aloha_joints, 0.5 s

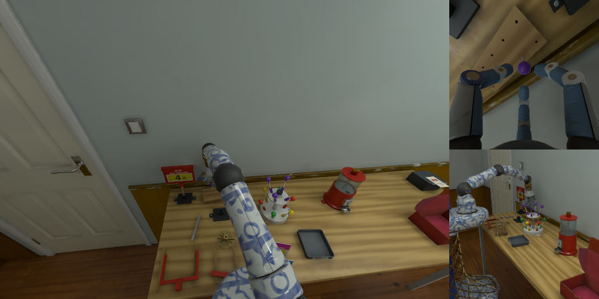R joints -17 64 -10 52 9 58 -9, 695 142 121, 10 0 -99, 95 31 10, 38, tips 0 -27 146, 23 13 146, -23 13 146. Torso joints 587. Base. Camera 27 141 846, 80 -9 -59, -12 -99 0
[-0.303, 1.125, -0.176, 0.910, 0.161, 1.018, -0.159, 0.27, 0.000, -0.027, 0.146, 0.023, 0.013, 0.146, -0.023, 0.013, 0.146, 0.587, 0.000, 0.000, 0.000]

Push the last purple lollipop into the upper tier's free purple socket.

[-0.305, 1.133, -0.177, 0.910, 0.161, 1.003, -0.157, 0.27, 0.000, -0.027, 0.146, 0.023, 0.013, 0.146, -0.023, 0.014, 0.147, 0.587, 0.000, 0.000, 0.000]
